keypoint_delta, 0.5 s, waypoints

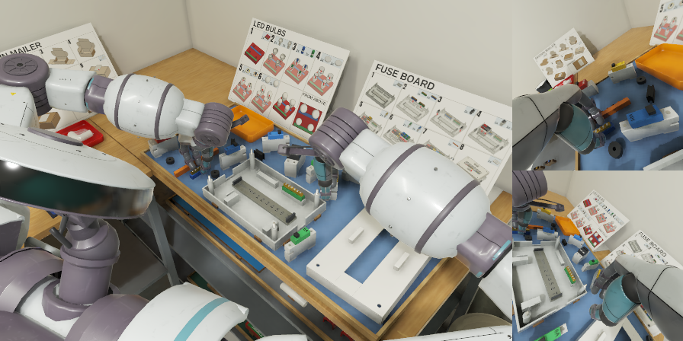R 123 664 710, 0 100 0, 22 0 98, 21, tips 21 37 153, 34 78 155, 9 79 154. L -211 783 951, -5 100 5, 71 7 -70, 16, tips 22 -40 153, 34 -76 155, 9 -75 155. Camera 824, -4 65 76, 100 6 0

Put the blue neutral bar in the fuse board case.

R500500500501500505499500496t500500500 L500504500489499511511501489t500496499i500505499m500506499
